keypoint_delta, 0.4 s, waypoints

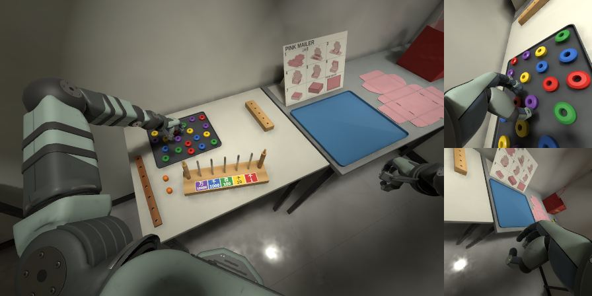R 438 455 215, 0 100 0, 48 0 88, 9, tips 15 24 91, 15 55 91, 5 37 62, -9 34 55. L -208 642 534, 0 100 0, -46 0 -89, 40, tips 13 -13 104, 20 -66 105, 5 -66 105, -9 -34 56. Base. Head 21 54. Camera 692, 0 81 58, 100 0 0

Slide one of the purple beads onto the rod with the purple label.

R500500501497500495502500503t500500500i500500501m500500499r500500500 L498521500501500504497500496t500501500i500500500m500500500r501500500 B500500500 E499500
